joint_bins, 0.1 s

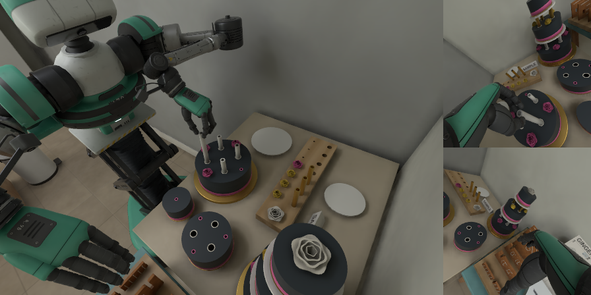R joints 57 60 -19 108 74 -90 6, 519 -294 314, 1 0 -100, 91 41 1, 96, tips 15 -12 123, 21 106 124, 4 106 125, -13 107 122, -28 104 102. L joints 99 44 -84 138 59 -105 105, 397 87 238, 2 -1 -100, -96 -28 -1, 14, tips 15 -30 125, 24 -59 126, 6 -59 125, -10 -43 56, -22 -41 51. Torso joints 222. Base. Camera 796 -237 678, -49 50 -71, 78 62 -11

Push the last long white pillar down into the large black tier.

128 128 128 128 128 128 128 255 128 128 128 128 128 128 128 128 128 128 128 128 128 128 128 129 128 130 124 130 129 123 69 128 127 128 128 128 128 128 128 128 128 129 130 128 128 129 128 128 128 128
